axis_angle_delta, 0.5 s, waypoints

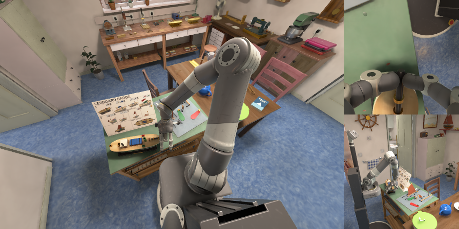R 361 127 94, -20 13 -97, -98 2 21, 3, tips 0 -15 158, 30 95 176, 0 11 161, -30 95 176. Camera 11 142 869, 56 -11 -82, -20 -98 0

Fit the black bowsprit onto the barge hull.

position: 0.0 1.4 0.1; rotation: -0.52 -0.74 -0.42 0.1; gripper: 0.0; thumb: 0.0 1.1 -0.7; index: 0.0 0.0 0.0; middle: 0.0 -1.7 -1.1; ring: 0.0 0.1 0.0
